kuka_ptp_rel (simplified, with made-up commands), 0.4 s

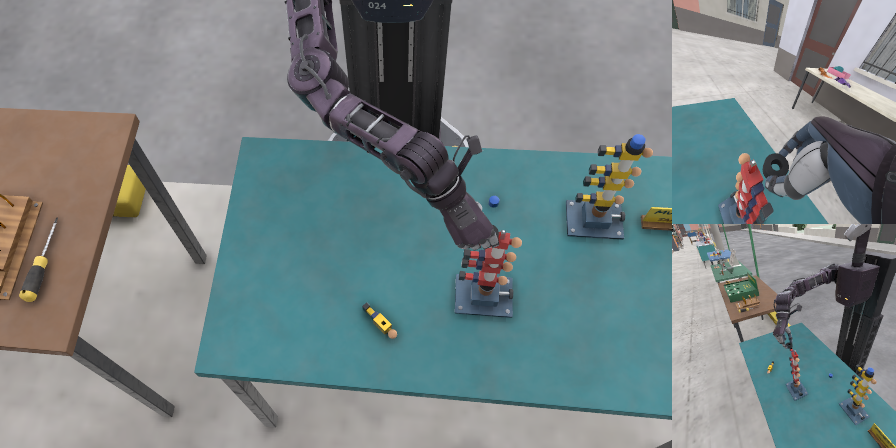R joints 84 -3 -70 51 76 -59 30, 611 177 341, -18 34 -92, 89 46 0, 16, tips 13 18 105, 13 57 106, 6 36 58, -8 35 51, -18 34 46. Torso joints 686. Base. Camera 1131 43 1394, -45 -11 -89, -7 99 -8

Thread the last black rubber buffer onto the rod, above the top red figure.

PTP_REL {A1 1.37, A2 -1.02, A3 -4.10, A4 0.63, A5 1.79, A6 2.08, A7 3.03}
GRIP(1.2)
SET_torso({t1 1.0})
